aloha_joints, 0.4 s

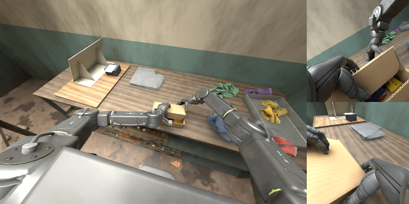R joints 59 16 -75 40 104 -59 -17, 568 -69 864, -52 27 -81, 74 61 -28, 81, tips 15 -15 102, 18 88 104, 4 89 105, -11 90 103, -24 88 86. L joints 41 33 -80 110 -8 -62 91, 492 17 916, 29 -26 -92, -95 4 -31, 59, tips 13 -3 104, 18 -73 105, 3 -74 105, -11 -74 102, -23 -75 91. Torso joints 826. Base. Head 15 53. Camera 124 19 1489, 59 15 -80, 25 -97 0
[0.716, 0.574, -1.402, 1.916, -0.143, -1.078, 1.589, 0.73, 0.013, -0.003, 0.104, 0.018, -0.073, 0.105, 0.003, -0.074, 0.105, -0.011, -0.074, 0.102, -0.023, -0.075, 0.091, 1.026, 0.283, -1.312, 0.691, 1.816, -1.027, -0.302, 1.00, 0.015, -0.015, 0.102, 0.018, 0.088, 0.104, 0.004, 0.089, 0.105, -0.011, 0.090, 0.103, -0.024, 0.088, 0.086, 0.826, 0.000, 0.000, 0.000, 0.254, 0.919]

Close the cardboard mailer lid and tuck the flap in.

[0.709, 0.565, -1.427, 1.904, -0.131, -1.093, 1.605, 0.57, 0.013, -0.012, 0.104, 0.018, -0.069, 0.105, 0.004, -0.071, 0.105, -0.011, -0.073, 0.102, -0.024, -0.070, 0.091, 1.009, 0.286, -1.305, 0.696, 1.819, -1.004, -0.321, 0.94, 0.004, 0.009, 0.106, 0.019, 0.088, 0.105, 0.004, 0.089, 0.105, -0.011, 0.090, 0.103, -0.024, 0.088, 0.086, 0.825, 0.000, 0.000, 0.000, 0.253, 0.919]
